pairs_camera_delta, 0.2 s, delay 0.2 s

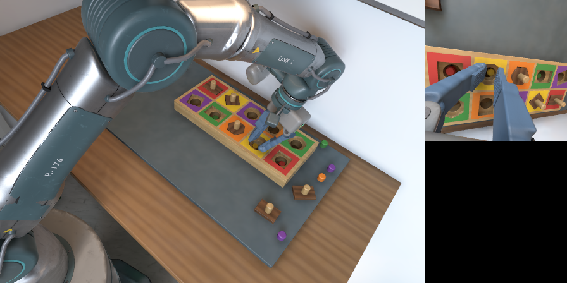R 110 -9 785, -37 56 74, -60 -75 27, 20. Base. Camera 659, 9 -62 -78

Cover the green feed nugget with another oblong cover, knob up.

position x=+3 y=+3 z=-28 rotation rx=-0.6 ry=+2.4 rz=-1.3 grip=+6 | base forward=+0 left=+0 turn_left=+0.0
